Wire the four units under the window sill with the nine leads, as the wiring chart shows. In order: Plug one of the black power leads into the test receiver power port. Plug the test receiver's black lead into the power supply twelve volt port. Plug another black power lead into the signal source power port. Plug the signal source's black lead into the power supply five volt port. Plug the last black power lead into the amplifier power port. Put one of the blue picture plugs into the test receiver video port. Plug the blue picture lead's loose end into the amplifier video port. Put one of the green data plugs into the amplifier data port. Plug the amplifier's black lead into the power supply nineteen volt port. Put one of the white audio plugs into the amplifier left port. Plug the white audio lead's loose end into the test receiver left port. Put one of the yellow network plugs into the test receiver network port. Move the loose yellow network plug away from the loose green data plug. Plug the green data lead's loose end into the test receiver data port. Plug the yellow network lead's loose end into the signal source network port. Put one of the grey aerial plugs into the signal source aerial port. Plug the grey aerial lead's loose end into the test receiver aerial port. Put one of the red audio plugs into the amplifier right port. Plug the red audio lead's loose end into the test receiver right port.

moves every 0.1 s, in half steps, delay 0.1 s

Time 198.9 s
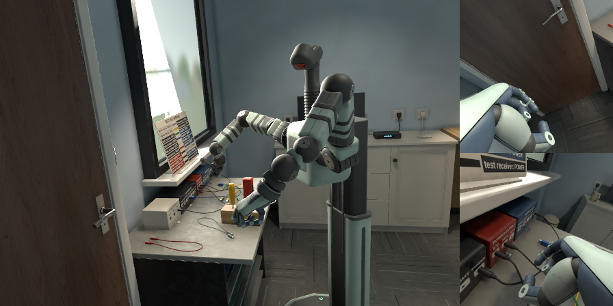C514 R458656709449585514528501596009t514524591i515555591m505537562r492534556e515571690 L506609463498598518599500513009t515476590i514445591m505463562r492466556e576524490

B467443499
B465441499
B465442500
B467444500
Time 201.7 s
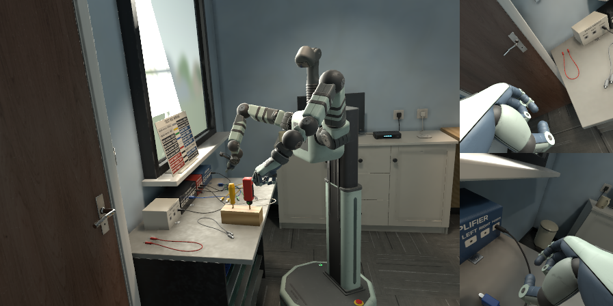C514 R480666758451586512522500598009t514524591i515555591m505537562r492534556e516568746 L523610537498598518599500512009t515476590i514445591m505463562r492466556e594524567

R496556463
R499542481
R500522494
hold
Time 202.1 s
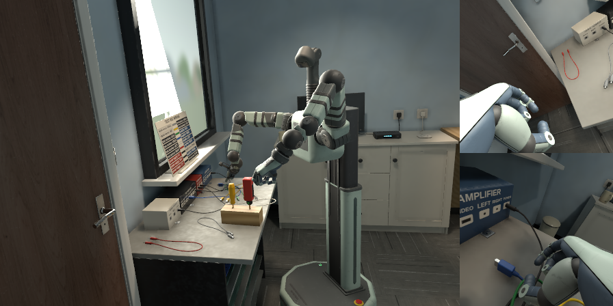C514 R478677751451587511522499598009t514524591i515555591m505537562r492534556e509578735 L523609537498598518599500512009t515476590i514445591m505463562r492466556e594524567

hold
hold
hold
R491506504500498500500
R479514506
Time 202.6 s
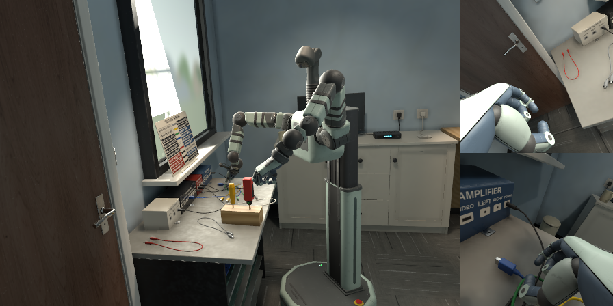C514 R478677751451587511521500598009t514524591i515555591m505537562r492534556e508578735 L523609537498598518599500512009t515476590i514445591m505463562r492466556e594524567

R481518506
R488516503
R494514502498498501500
R496516501
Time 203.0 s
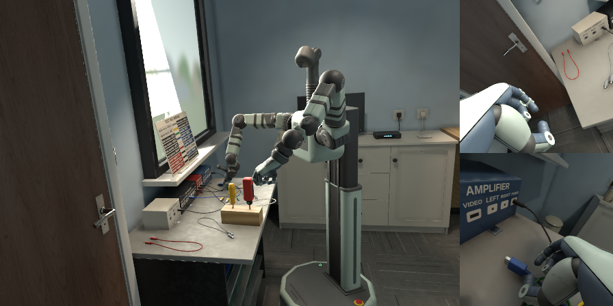C514 R474682752451587510520500598009t514524591i515555591m505537562r492534556e508582733 L523609537498598518599500512009t515476590i514445591m505463562r492466556e594524567

R497516503500500500500
R496514501
R498510501
hold
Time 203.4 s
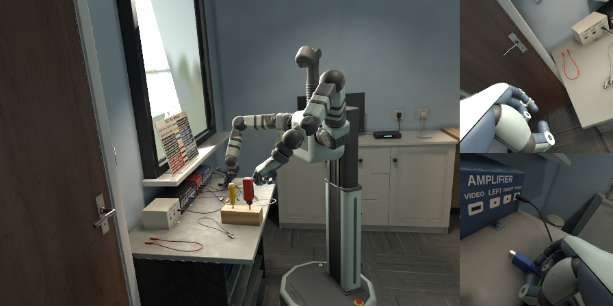C514 R473685753451587510520500598009t514524591i515555591m505537562r492534556e507584732 L523609537498598518599500512009t515476590i514445591m505463562r492466556e594524567

hold
Rt500501500i500499500
Rt500504500i500495500
hold
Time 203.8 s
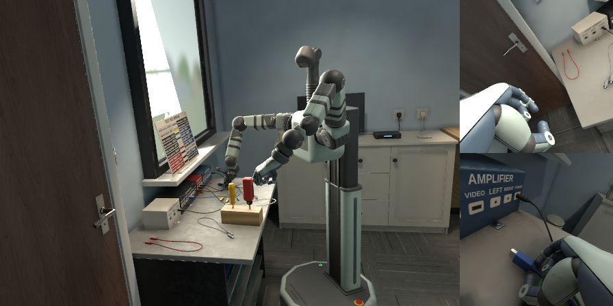C514 R473685753451587510520500598009t514524591i515554591m505537562r492534556e507584732 L523609537498598518599500512009t515476590i514445591m505463562r492466556e594524567

Rt500504500i501495500
Ri501495500
Ri501495500
Rt500502500i500495500
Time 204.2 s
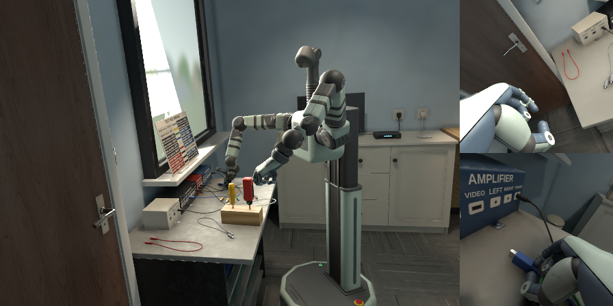C514 R473685753451587510520500598002t515528591i516548592m505537562r492534556e507584732 L523609537498598518599500512009t515476590i514445591m505463562r492466556e594524567

Rt500503500i500495500
Rt500500499i500499499
Rt500503498i501497498m500500499r500500499
Rt500507496i501494496m500500497r500500497
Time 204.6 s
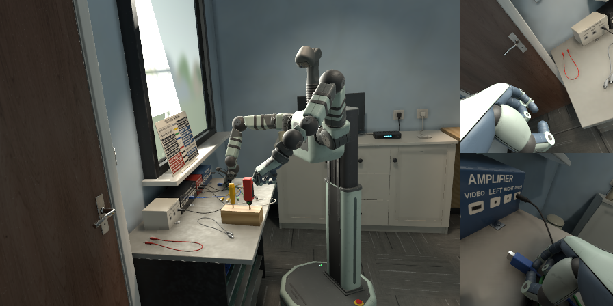C514 R473685753451587510520500598000t515529591i516545592m505537562r492534555e507584732 L523609537498598518599500512009t515476590i514445591m505463562r492466556e594524567

Rt501507497
Rt501505498i501496498m500500497
Rt500503499i500498499m500500497r500500498
Rr500500498
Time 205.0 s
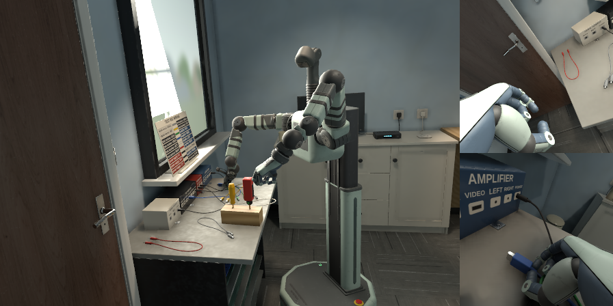C514 R473685753451587510520500598000t515530590i516544591m506537559r492534553e507584732 L523609537498598518599500512009t515476590i514445591m505463562r492466556e594524567

Rm500500498
Rr500501499
hold
hold
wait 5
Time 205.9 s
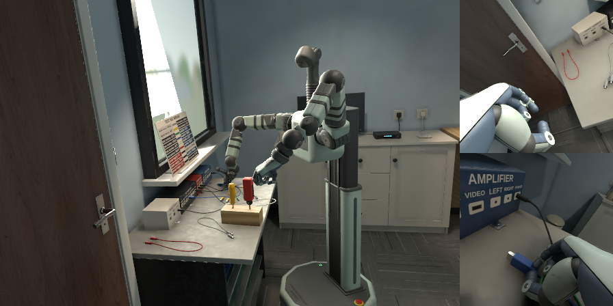C514 R473685753451587510520500598000t514530591i516545591m506537557r492535551e507584732 L523609537498598518599500512009t515476590i514445591m505463562r492466556e594524567

R503490501i501497499
R503482501r500500499
R498470501
R494462502
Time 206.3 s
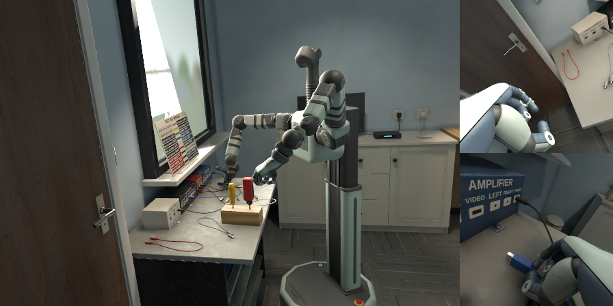C514 R473682753451587510520500598000t514530591i516545592m506537557r492535550e508583733 L523609537498598518599500512009t515476590i514445591m505463562r492466556e594524567

R493460503
R493462503
R496476501
Rt501504498i500496498
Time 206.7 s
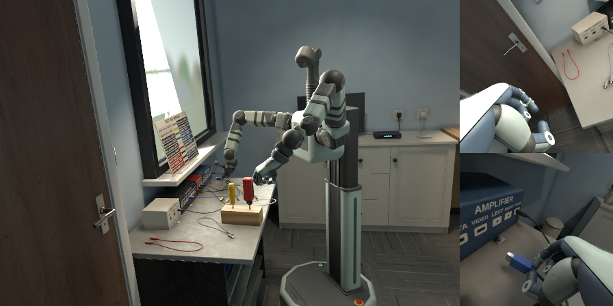C514 R471674753451587510520500598000t514530591i516545592m506537557r492535550e509576735 L523609537498598518599500512009t515476590i514445591m505463562r492466556e594524567

Rm500500499
hold
Rr500500499
hold
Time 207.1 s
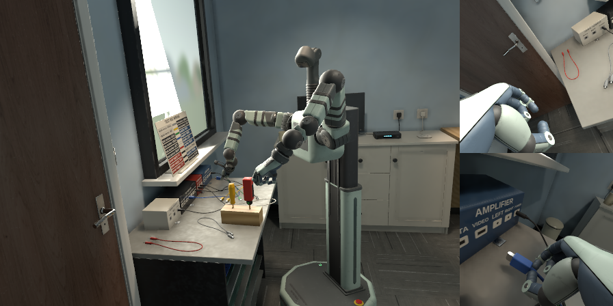C514 R471674753451587510520500598000t514530590i516544592m506537556r492535550e509576735 L523609537498598518599500512009t515476590i514445591m505463562r492466556e594524567

Rm500500499
hold
hold
R508494503480502499500
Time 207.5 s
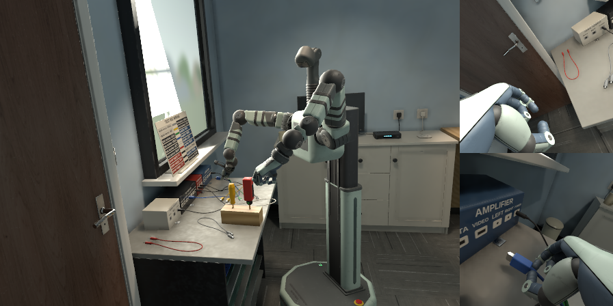C514 R471674753451587510520500598000t514530590i516544592m506537555r492535549e509576735 L523609537498598518599500512009t515476590i514445591m505463562r492466556e594524567

R513490506460504497500
R509492507445504498500t501505498i501496498r500501499
R501494508435504500500
R495496509430504502500m500501499e603524616
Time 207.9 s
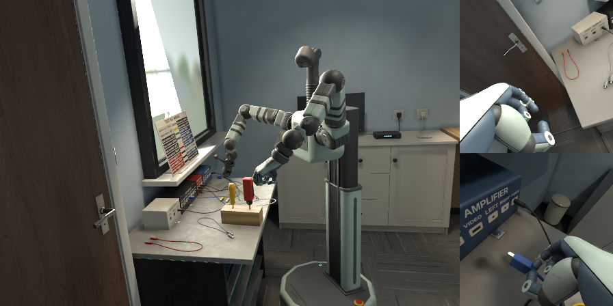C514 R472673753452586483523531592000t514530590i516544592m506537555r492535549e518570751 L523609537498598518599500512009t515476590i514445591m505463562r492466556e594524567

R490498508431504506500t501506497i501495497
R488500509431504510500i501494497m500501499r500500499
R486502508434504512500m500500499
R483502507434504513500t501507497i501493496
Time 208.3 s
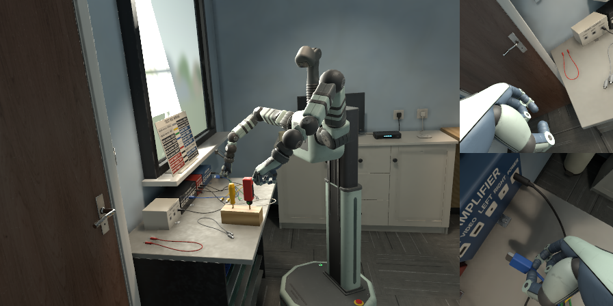C514 R470672753447563444523575562000t515530590i517544592m506538554r492536548e540578773 L523609537498598518599500512009t515476590i514445591m505463562r492466556e594524567

R481502507437504515500m500500499
R486502508449504514500
R491502504463502510500
R490502502470502510500
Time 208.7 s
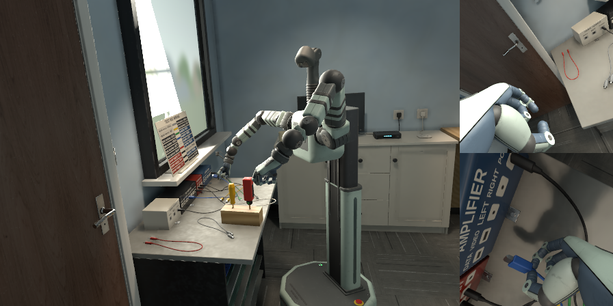C514 R465672755440527425514596523000t514530591i519543592m506538553r492536547e544586775 L523609537498598518599500512009t515476590i514445591m505463562r492466556e594524567

R490502502472502511500
R488502503476502510500
R481504501480502508500
R480506499483502507500
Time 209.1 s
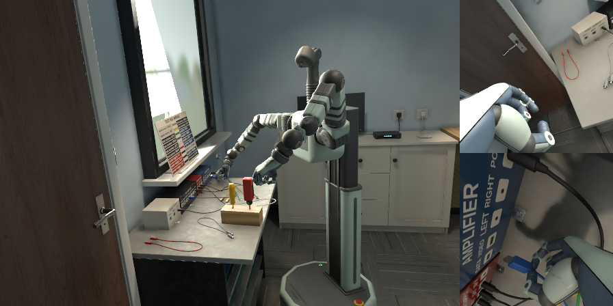C514 R461672755437508422508600504000t514530591i519543592m506538553r492536547e538593771 L523609537498598518599500512009t515476590i514445591m505463562r492466556e594524567

R491506499491500504500
R500500500496500501500
hold
hold
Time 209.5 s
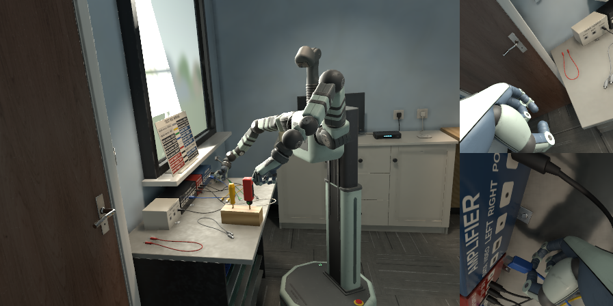C514 R459673756437504422506600500000t514530591i519543592m506538553r492536547e537597769 L523609537498598518599500512009t515476590i514445591m505463562r492466556e594524567

hold
hold
R496502495492504497500
R491506493484508493500
R490508491482510492500
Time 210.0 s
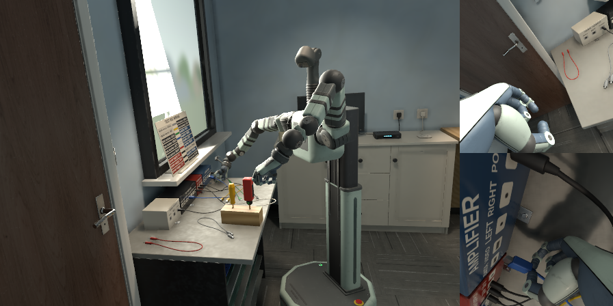C514 R459673755436503423507600497000t514530591i519543592m506538553r492536547e537599769 L523609537498598518599500512009t515476590i514445591m505463562r492466556e594524567

R488506492482510492500
R487504494488506496500
R487502501493504499500
R492498501
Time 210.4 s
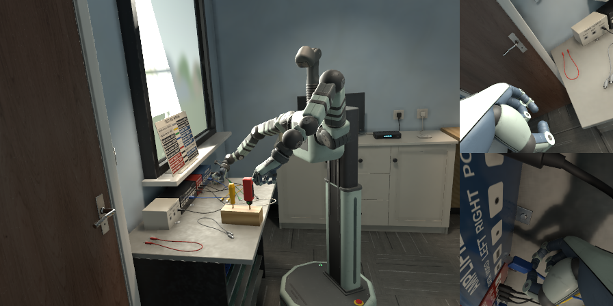C514 R455675754431497427512598484000t514530591i519543591m506538553r492536547e536609765 L523609537498598518599500512009t515476590i514445591m505463562r492466556e594524567

hold
hold
hold
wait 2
R500498500500498500500
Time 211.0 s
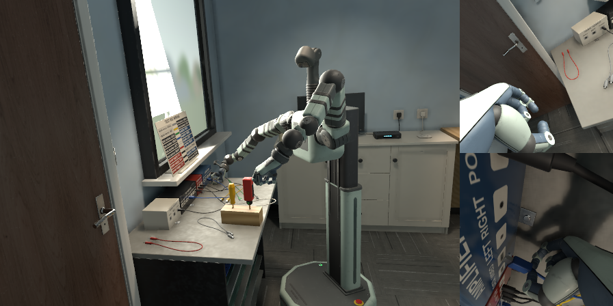C514 R454675754431496428512598483000t514530591i519543591m506538553r492536547e536609764 L523609537498598518599500512009t515476590i514445591m505463562r492466556e594524567

R499498503498496501500
R499498503497494499500
R496498501
R496498501
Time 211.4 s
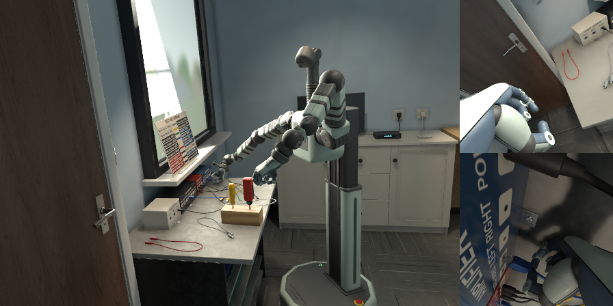C514 R454675755433496426513598482000t514530591i519543591m506538553r492536547e535613762 L523609537498598518599500512009t515476590i514445591m505463562r492466556e594524567

R496498501
hold
R502498499500500500500
hold
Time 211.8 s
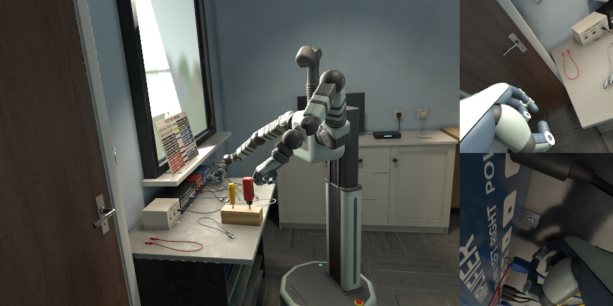C514 R453675755433496426514597482000t513530590i519543591m506538553r492536547e535615761 L524609537498598518599500512009t515476590i514445591m505463562r492466556e594524567

hold
hold
hold
hold
R506496498
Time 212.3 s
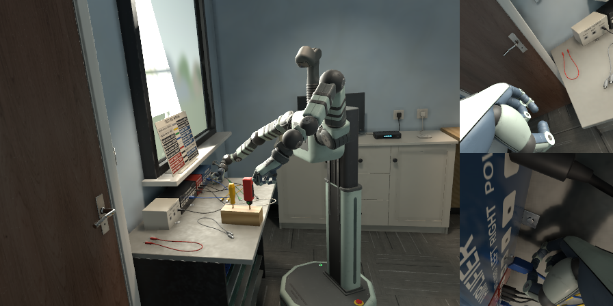C514 R453675755433496426514597482000t513530590i519543591m506538553r492536547e535614761 L523609537498598518599500512009t515476590i514445591m505463562r492466556e594524567

R510496498
Ri499495497
hold
hold
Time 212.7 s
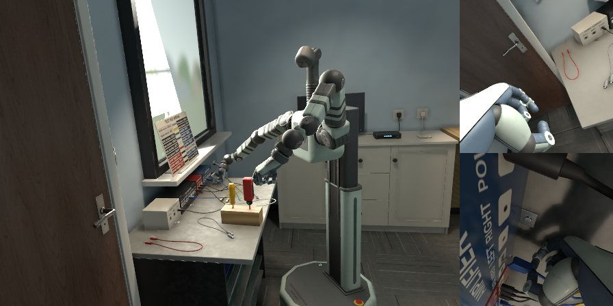C514 R454675755433496426514597482000t514530591i518543591m506538553r492536547e535613763 L523609537498598518599500512009t515476590i514445591m505463562r492466556e594524567

hold
hold
R504498499
hold
hold
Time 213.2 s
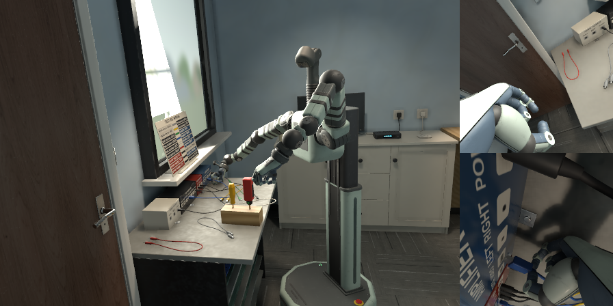C514 R455675755433496426514597482000t514530591i518543591m506538553r492536547e535612763 L523609537498598518599500512009t515476590i514445591m505463562r492466556e594524567

hold
R501498497501502502500
R499498496501504504500
R497496499501504502500
R496498500501504502500
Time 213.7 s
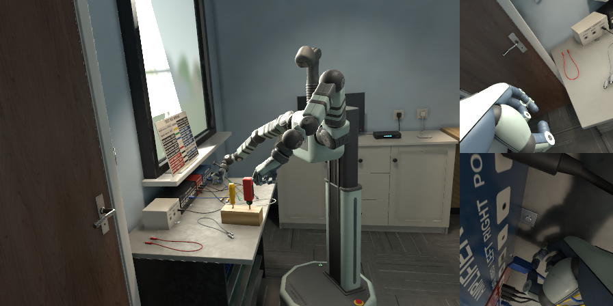C514 R454675755432495427512598482000t514530591i518543591m506538553r492536547e535611763 L523609537498598518599500512009t515476590i514445591m505463562r492466556e594524567

R494498500
R496498500
R496496500
R498498501
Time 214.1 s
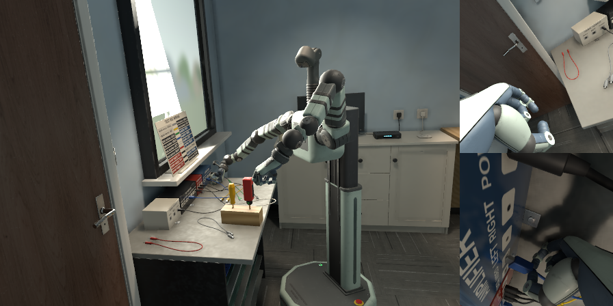C514 R453675755431495428511598483000t513530590i518544592m506538553r492536547e535612763 L523609537498598518599500512009t515476590i514445591m505463562r492466556e594524567

hold
hold
R504496499
R508496499
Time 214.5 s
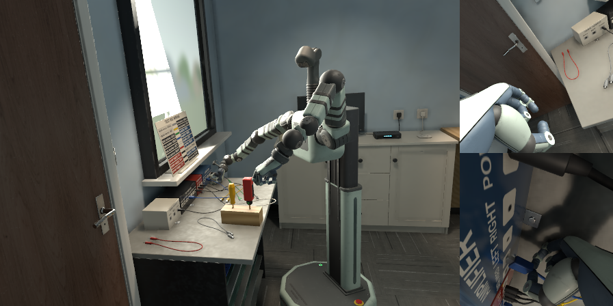C514 R453675755431495428511598483000t513531590i518544592m506538553r492536547e535613762 L523609537498598518599500512009t515476590i514445591m505463562r492466556e594524567

R508498499
hold
hold
hold
R513500490
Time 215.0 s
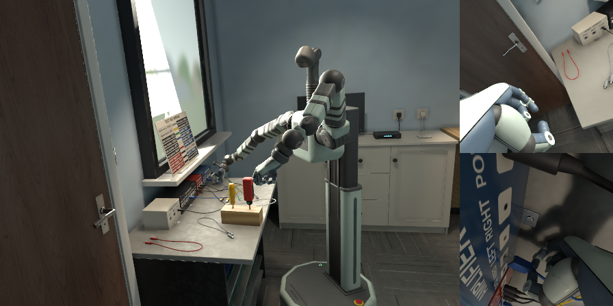C514 R453675755431495428511598483000t514530590i518544592m506538553r492536547e535611763 L523609537498598518599500512009t515476590i514445591m505463562r492466556e594524567

R523500482502500499500
R527500481505500491500
R526500483508500482500
R522500489513502473500
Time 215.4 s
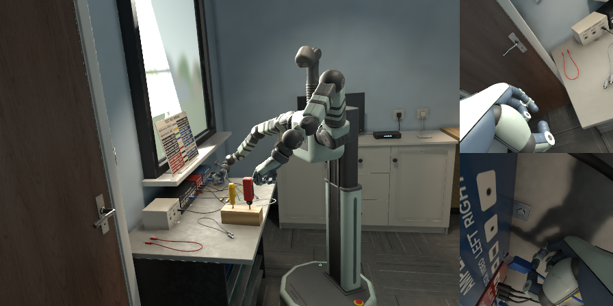C514 R457675752431498428514598484000t514530591i518543592m506538553r492536547e536604767 L523609537498598518599500512009t515476590i514445591m505463562r492466556e594524567

R516498491517502467500
R512496493517500463500e492450501
R512494493520500458500e480456488
R513492490524502454500
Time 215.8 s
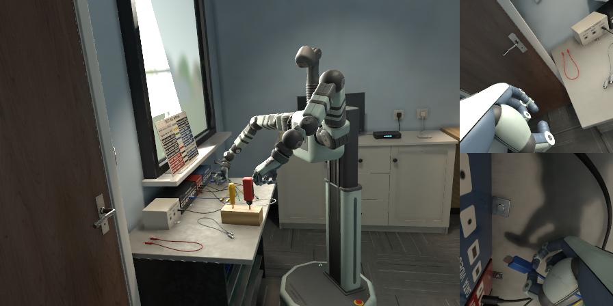C514 R461677750432522430536593494000t514530591i518544592m506538553r492536547e535591769 L523609537498598518599500512009t515476590i514445591m505463562r492466556e594524567

R509492490526502451500
R508494493523502454500
R505498491517502467500
R504506494511500478500
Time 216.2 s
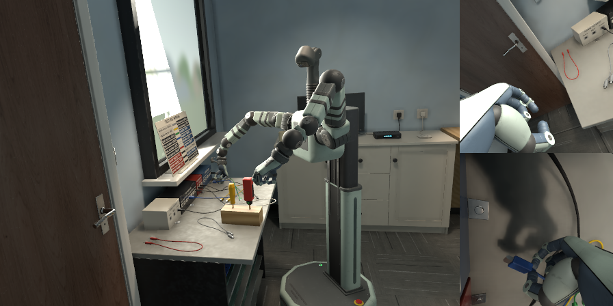C514 R464677748447558438569572509000t514530591i518543592m506538553r492536547e523582759 L523609537498598518599500512009t515476590i514445591m505463562r492466556e594523567

R504514499506500489500
R502516499i499494497
Rt501502498i498499498m500499503r500499502
R501500497t501496501i498507500m500500505r500499504
